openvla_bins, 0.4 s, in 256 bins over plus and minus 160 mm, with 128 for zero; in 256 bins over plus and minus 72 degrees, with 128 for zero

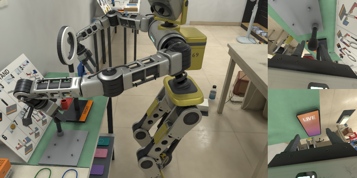R -255 -130 1398, 49 75 44, 3 -52 86, 90. L -309 113 914, 28 53 80, -82 -31 48, 50. Base. Camera 1472, 1 -86 -52

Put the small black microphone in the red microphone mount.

128 128 128 128 128 128 209 128 138 134 128 128 128 115 128 128 128
